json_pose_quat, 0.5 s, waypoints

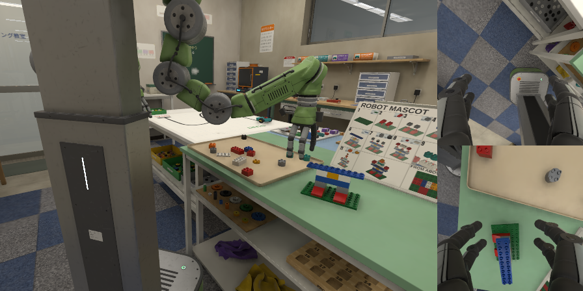R 158 -573 125, 0 -1 -100, 92 -38 0, 90, tips 18 -56 147, 18 50 147, -18 52 147, -18 -52 147. L 397 230 157, 0 0 -100, 0 -100 0, 126, tips 18 74 147, 18 -74 147, -18 -74 147, -18 74 147. Base. Camera -630 -495 369, 92 25 -30, 27 -96 1
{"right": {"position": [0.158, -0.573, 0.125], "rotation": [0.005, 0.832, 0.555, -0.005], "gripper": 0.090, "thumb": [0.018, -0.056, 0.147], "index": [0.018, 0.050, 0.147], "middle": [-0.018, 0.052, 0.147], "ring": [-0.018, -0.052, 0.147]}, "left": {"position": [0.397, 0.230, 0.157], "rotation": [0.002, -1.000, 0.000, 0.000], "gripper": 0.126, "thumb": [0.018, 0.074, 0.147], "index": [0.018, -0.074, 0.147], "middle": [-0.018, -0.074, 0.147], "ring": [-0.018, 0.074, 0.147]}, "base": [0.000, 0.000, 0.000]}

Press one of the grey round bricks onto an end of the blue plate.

{"right": {"position": [0.269, -0.476, 0.115], "rotation": [0.003, 0.837, 0.547, 0.000], "gripper": 0.055, "thumb": [0.018, -0.040, 0.147], "index": [0.018, 0.029, 0.147], "middle": [-0.018, 0.030, 0.147], "ring": [-0.018, -0.030, 0.147]}, "left": {"position": [0.397, 0.230, 0.156], "rotation": [0.000, -1.000, 0.000, 0.000]}}
